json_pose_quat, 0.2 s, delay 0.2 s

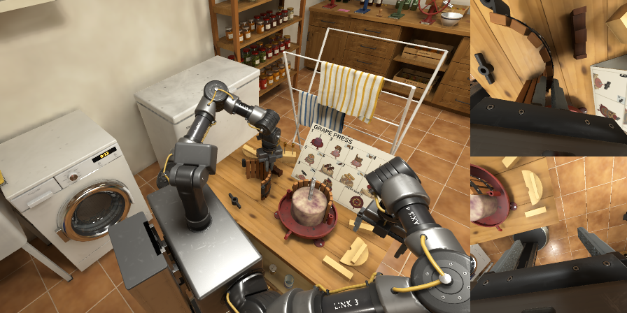R 469 -270 1101, 0 0 -100, 21 -98 0, 110. L 516 289 909, 0 0 -100, 95 -32 0, 11. Base. Camera -53 -415 1825, 36 64 -68, 84 -53 -6
{"right": {"position": [0.469, -0.270, 1.101], "rotation": [0.001, 0.994, 0.106, -0.002], "gripper": 0.110}, "left": {"position": [0.516, 0.289, 0.909], "rotation": [0.002, 0.812, 0.583, 0.000], "gripper": 0.011}, "base": [0.000, 0.000, 0.000]}

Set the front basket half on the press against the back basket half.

{"left": {"position": [0.516, 0.289, 0.955], "rotation": [0.000, 0.815, 0.580, -0.003], "gripper": 0.000}}
